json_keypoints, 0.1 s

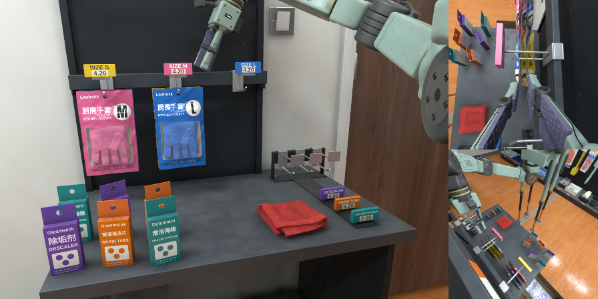R 822 94 1068, 15 40 -90, 98 -19 7, 14. Base. Camera 48 404 1056, 88 -41 -26, -43 -90 -2
{"arm": {"points": [804.5, 46.0, 1176.1, 805.7, 97.7, 1066.5, 838.9, 91.2, 1069.1]}, "base": [0.0, 0.0, 0.000]}

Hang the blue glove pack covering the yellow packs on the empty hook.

{"arm": {"points": [802.7, 46.5, 1157.7, 797.6, 99.5, 1048.8, 831.0, 92.9, 1049.3]}, "base": [-0.2, 0.1, 0.000]}
